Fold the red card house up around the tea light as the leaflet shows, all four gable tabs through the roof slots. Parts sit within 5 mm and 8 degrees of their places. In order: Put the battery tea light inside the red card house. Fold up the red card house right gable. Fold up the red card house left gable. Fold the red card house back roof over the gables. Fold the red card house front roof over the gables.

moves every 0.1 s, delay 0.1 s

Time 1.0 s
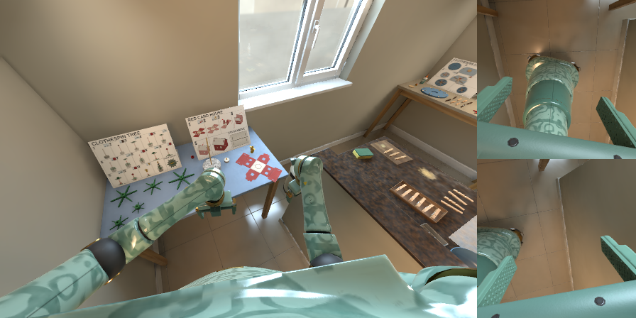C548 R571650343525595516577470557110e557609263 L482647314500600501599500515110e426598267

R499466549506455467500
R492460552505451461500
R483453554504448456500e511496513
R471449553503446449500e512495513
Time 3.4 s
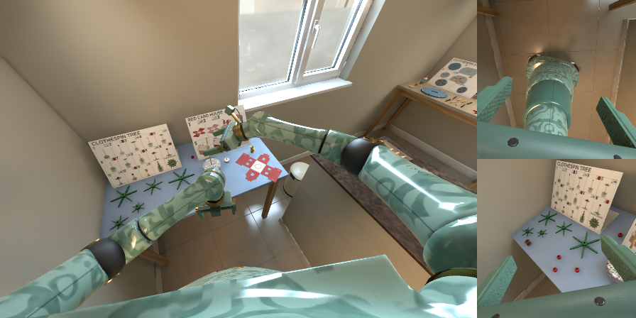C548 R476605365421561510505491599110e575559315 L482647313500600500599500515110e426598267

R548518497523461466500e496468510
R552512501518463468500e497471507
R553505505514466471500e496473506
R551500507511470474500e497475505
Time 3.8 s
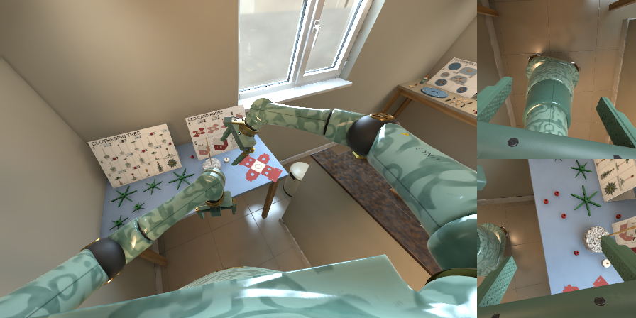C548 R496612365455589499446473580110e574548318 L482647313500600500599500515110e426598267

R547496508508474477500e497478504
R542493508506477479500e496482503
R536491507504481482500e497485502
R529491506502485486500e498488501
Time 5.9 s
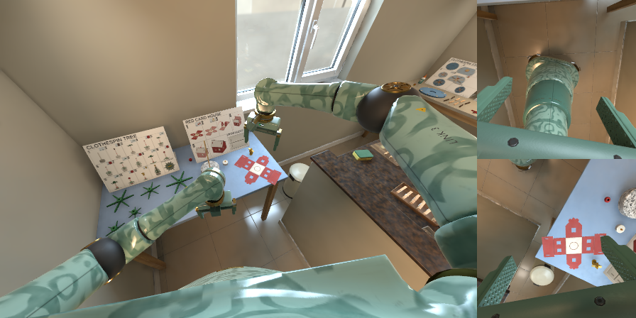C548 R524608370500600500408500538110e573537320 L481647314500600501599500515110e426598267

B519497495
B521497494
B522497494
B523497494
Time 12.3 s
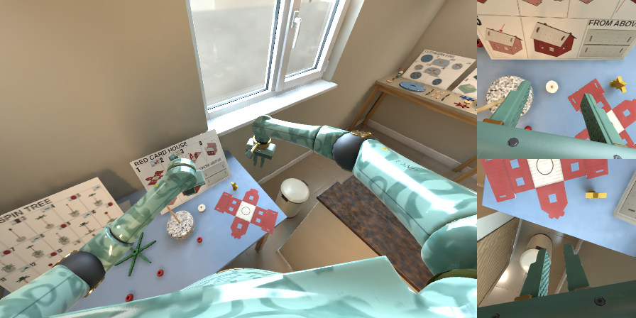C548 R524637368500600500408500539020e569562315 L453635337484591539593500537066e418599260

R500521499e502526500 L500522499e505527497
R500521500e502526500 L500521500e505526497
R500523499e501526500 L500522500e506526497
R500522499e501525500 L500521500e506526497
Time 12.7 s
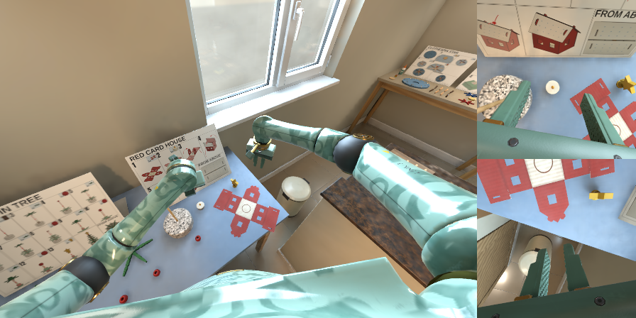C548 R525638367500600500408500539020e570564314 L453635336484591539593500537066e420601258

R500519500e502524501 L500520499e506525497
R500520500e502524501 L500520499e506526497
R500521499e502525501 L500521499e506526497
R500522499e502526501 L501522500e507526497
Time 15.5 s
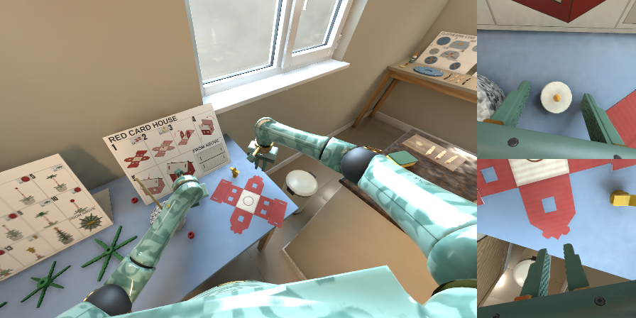C548 R526635361500600500408500539020e575568309 L455649333484591539593500537066e433608246

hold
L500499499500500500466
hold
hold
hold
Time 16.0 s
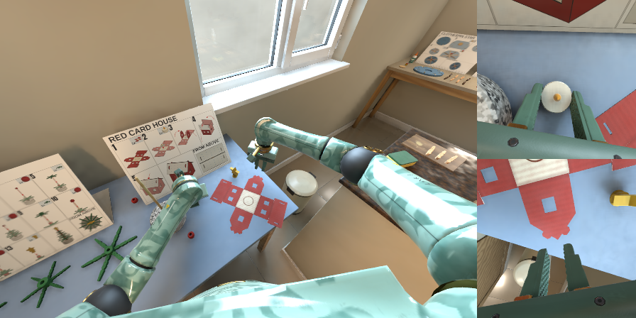C548 R526635361500600500408500539020e575568309 L455649333484591539593500537036e433608246

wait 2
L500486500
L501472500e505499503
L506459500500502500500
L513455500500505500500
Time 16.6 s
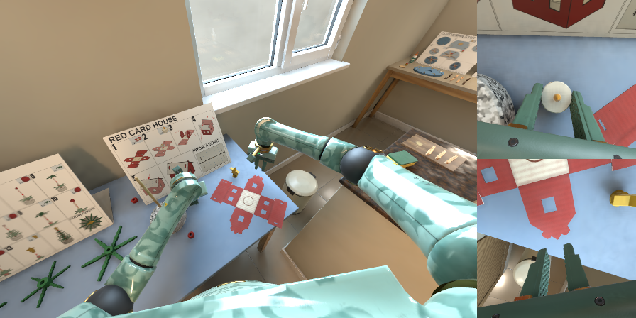C548 R526635361500600500408500539020e575568309 L455642333484591539593500537036e435608247

L528465499500510501500
L541479499500516501500
L548492498500519500500e511497509
L549499498500520499500e506497510
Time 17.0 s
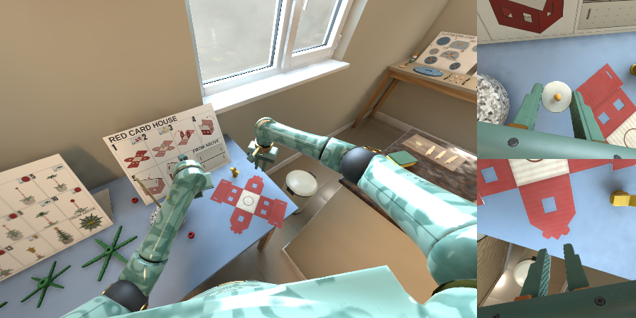C548 R525635361500600500408500539020e575568309 L468629332491590542598500521036e443607250

L548502498500519500500e506496510
L549503498500519500500e508495511
L550503498500520499500
L549503497500520499500
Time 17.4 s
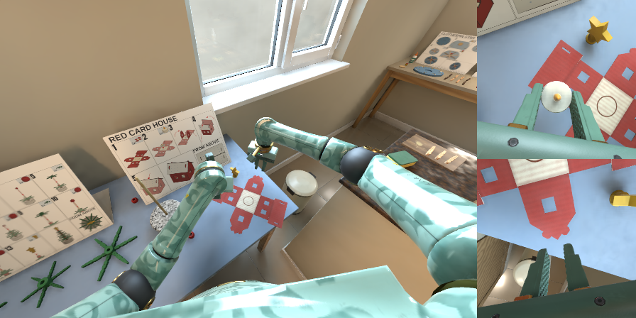C548 R525635361500600500408500539020e575568309 L488630332502591542600501493036e446605255

L545502497500518499500
L541502497500517499500
L534502498500514499500
L526502498500511500500
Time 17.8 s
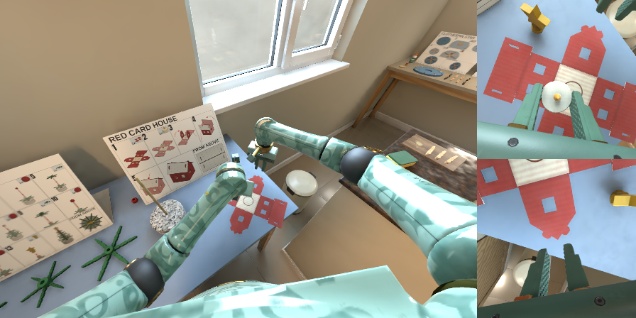C548 R525635361500600500408500539020e575568309 L506631331513591540595500468036e451603259

L515501499500506500500
hold
hold
L499499499
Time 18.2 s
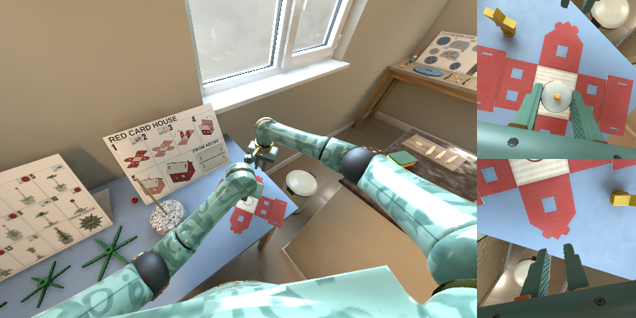C548 R525635361500600500408500539020e575568309 L512632331516591539592501461036e453602261

L499501499
L500509500
L501519500
L501525500e492501501
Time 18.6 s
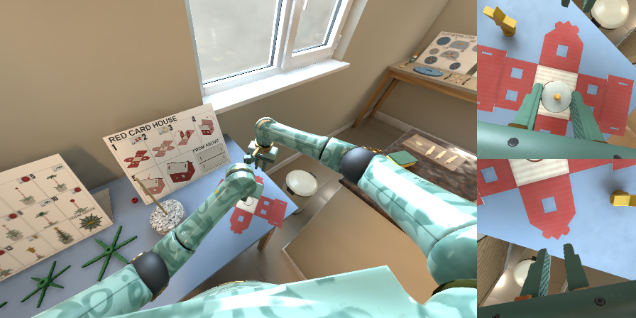C548 R525635361500600500408500539020e575568309 L512634331516591539592500461036e452602260

L501527499
L500525500
L500521499
L500515500
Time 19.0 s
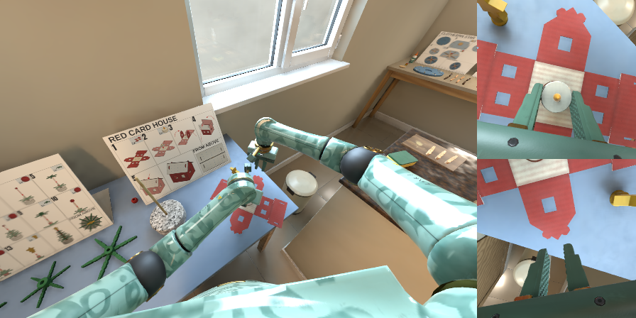C548 R525635361500600500408500539020e575568309 L512645331516591539592501461036e450602260

L501510499
L501505500
L500502499
hold
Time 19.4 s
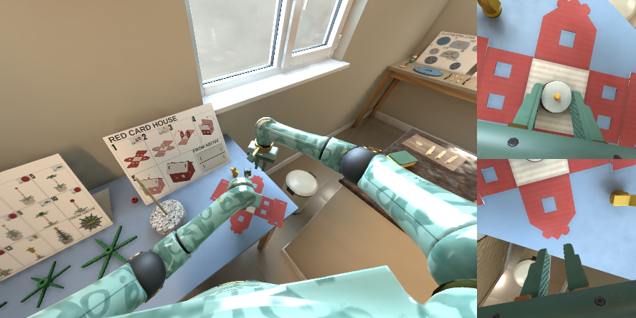C548 R526635361500600500408500539020e575568310 L512649331516591539592500461036e450602260

hold
L500501499500500500524
hold
hold
L500499500
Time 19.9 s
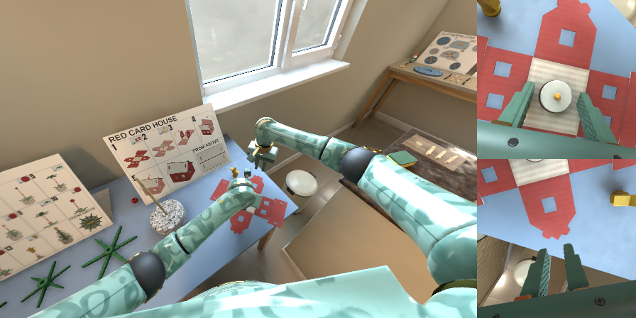C548 R525635361500600500408500539020e575568309 L512649331516590539592500461060e450603260

L500493500
L500482500
R500500500 L498474495498500501500
R500502501 L494470485495500502500
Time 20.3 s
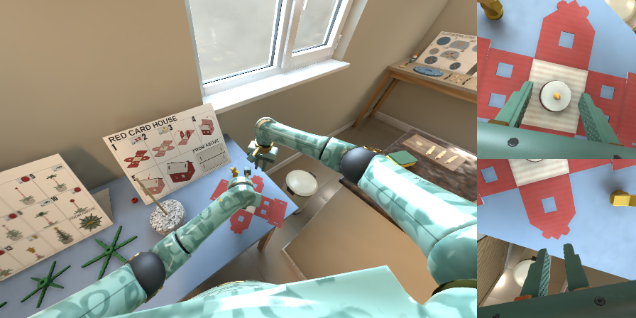C548 R525635361500600500408500539020e575568309 L512644331516591539592500461060e450603260

R499504502 L488477473491500504500
R499504502500499500500 L484491461487500506500e505507482
R499504502 L482501455485500506500e500507484
R500504502 L481505454484500507500e499507483
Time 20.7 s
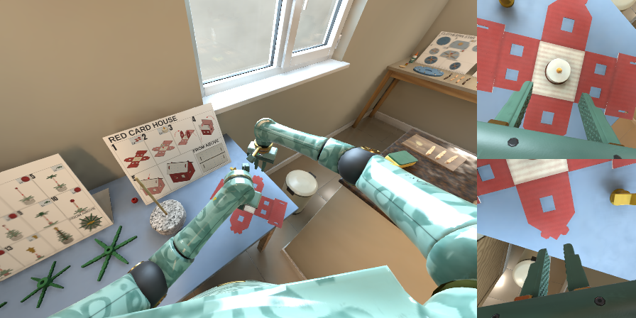C548 R525637362500600500408500539020e573569309 L507637318511596526592500461060e452605254

R500504502 L482505457485500507500e499506485
R500503503500500501500 L484504462487500506500e500505485
R500503502 L487504468489500505500e499504488
R500503502 L490503474490500504500e502504489
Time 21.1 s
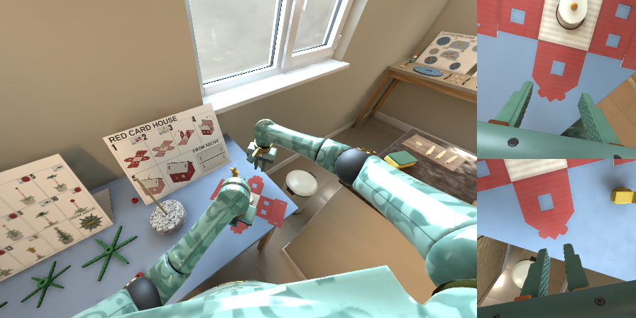C548 R525639363500600500408500539020e571570309 L500639302504600508592500461060e451608247

L493502483493500503500
R500501501 L496501492
R500500500 L499501497
hold
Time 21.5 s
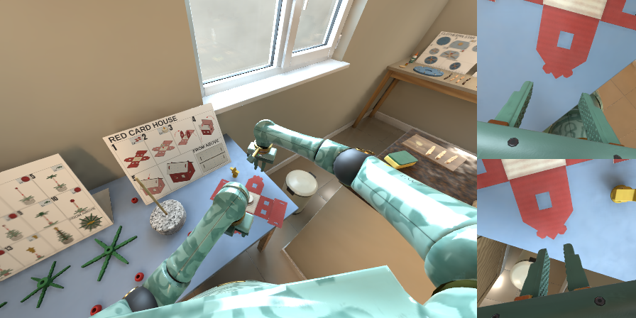C548 R525639364499600500408500539020e571570309 L498639296501600500592500461060e451609245

hold
hold
hold
Re500492504
Re502485507
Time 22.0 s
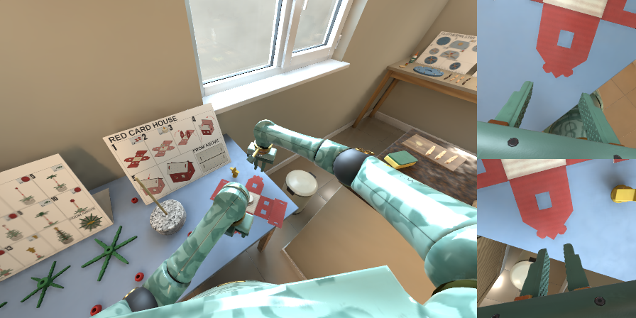C548 R525640364500600500408500538020e571569310 L498640296500600500592500461060e452609245

Re501480509
Re500480509
Re500479508
Re497480508
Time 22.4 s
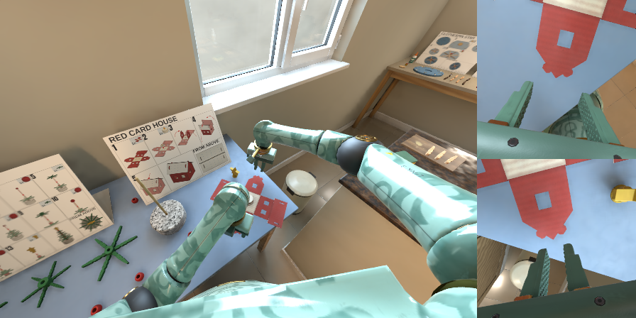C548 R525640364500600500408500539020e571561313 L498640296500600500592500461060e451609245

Re495480508
Re494481507
R501499500
hold
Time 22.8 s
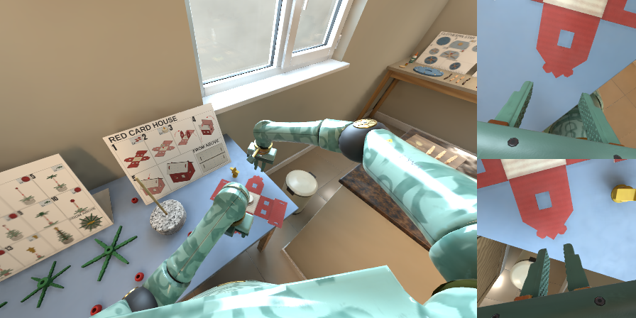C548 R525639364499600500408499538020e570553316 L498640296500600500592500461060e452609245

hold
hold
R502509501500500499500 L499508498500500500460
R504517503e489510499 L498517496
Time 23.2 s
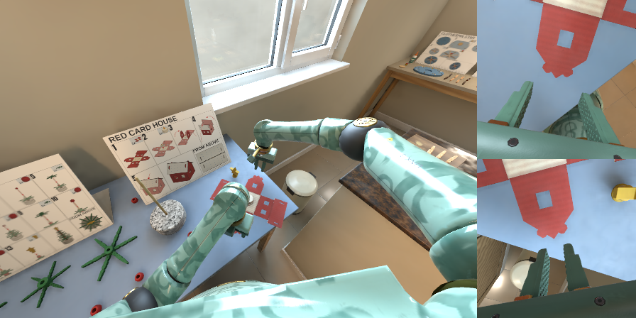C548 R526641364500600500408500539020e569554316 L498641296500600500592500461056e451609245

R504521504 L498521496
R502519503 L498519497
R502516501 L499515498
R500513500 L500512499500500500500
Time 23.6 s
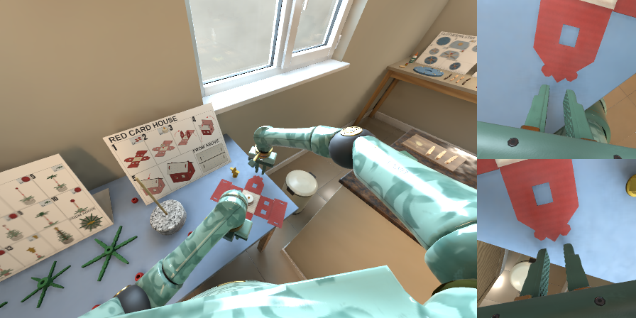C548 R527649365500600499408500538020e565560314 L497649295500600500592500461020e446609246

R500510500 L500510500
R499508499 L499508500
R500505500 L500504499
hold
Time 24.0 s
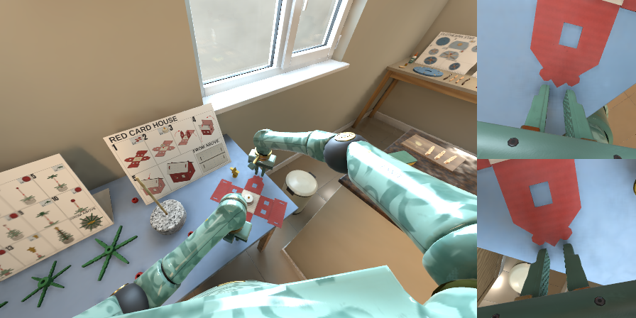C548 R527651366500600500408500539019e563562314 L497652295500600501592500461020e444609247

hold
R499503498 L501502502
R499502495 L502501504
R498501494 L502501506
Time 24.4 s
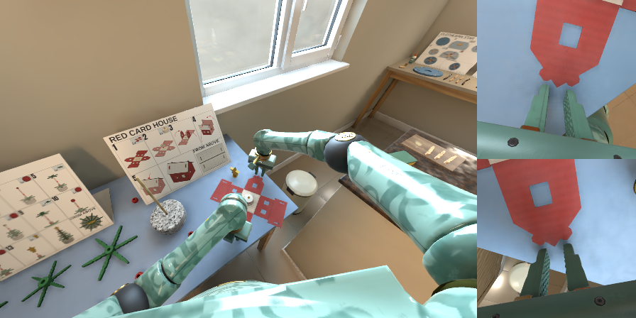C548 R527651365500600501408500539020e564561314 L497652295500600500592500461020e445609247

R498501494 L502501505
hold
hold
R499499498 L501499501
R499496498 L501496502
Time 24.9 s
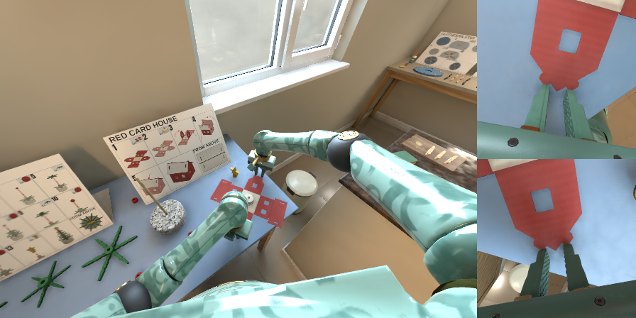C548 R526651364500600501408500539020e565561314 L498652296500600500592500461020e446608248

R499491497499500500500 L501491502
R499488496 L501487502
R498486495 L502484503
R497484495 L503483504
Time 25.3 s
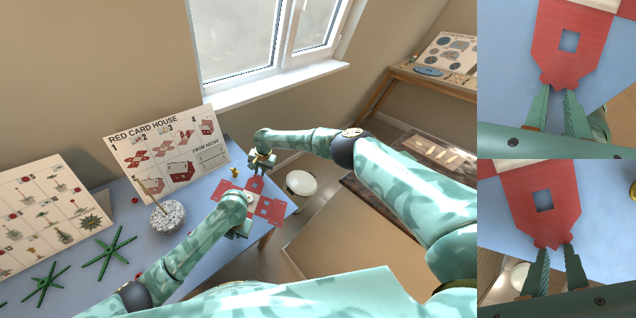C548 R526648364501600501408500539020e567558315 L498648296500600499592500461020e448608247

R497484493 L503483506
R497485492e506486504 L503485506
R498491494e503490503 L502490505
Re500497501
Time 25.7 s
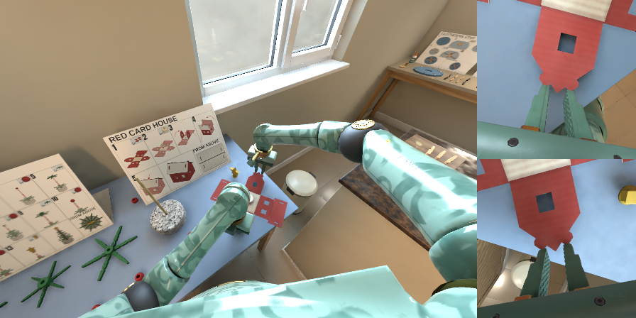C548 R525641362500600501408500539020e570553316 L499642298500600499592500461020e451608248

hold
hold
R502513505 L497512494
R504524510 L495523488
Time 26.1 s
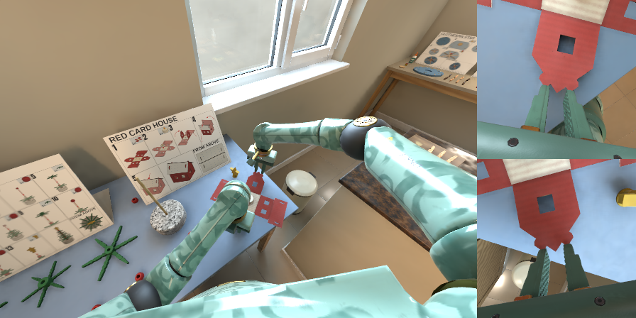C548 R525641362500600500408500539020e569554316 L499642298500600500592500461020e450608247

R504524508 L495524490
R501516503 L498516497
R499508497 L502508502
R498502495 L503501505
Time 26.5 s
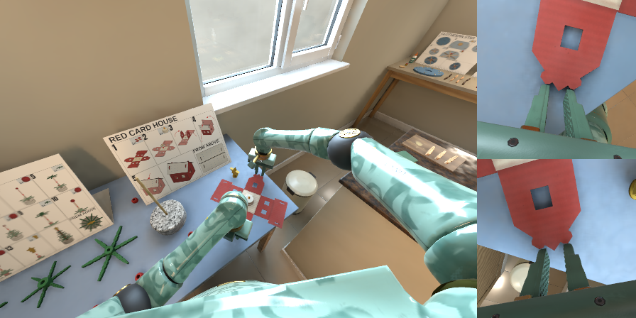C548 R526650365500600499408501539020e564561314 L497651295500600500592500461020e446609247

R499494495 L502494505
R498489495 L501488504e504499505
R497486493 L502484505
R497484492 L503483507
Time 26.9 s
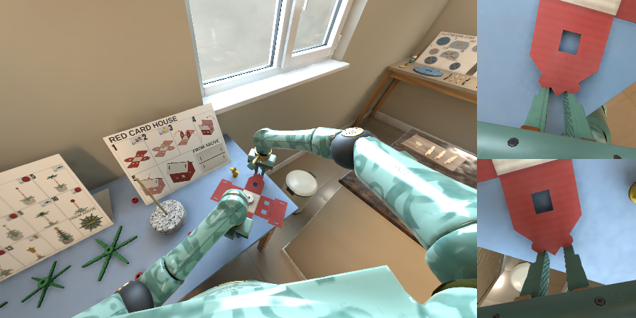C548 R526647363500600501408500539020e568557315 L498648297500600500592500461020e447608248

R496483490496500501500 L504482509503499499500
R495483488494500502500 L505481511505499498500
R494483485492500503500 L505481514507500497500
R492483483491500504500e504490502 L507482517509500497500
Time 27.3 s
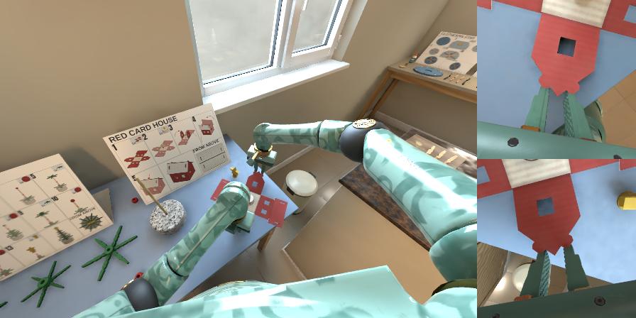C548 R525640360499600496408500539020e571553316 L500641300502600504592500462020e450607250

R491483480490500504500 L508484519510500496500
R491484478490500504500 L509485521510500496500
R490487475489500504500 L509487524510500495500
R490491475488500505500 L511491525511500495500
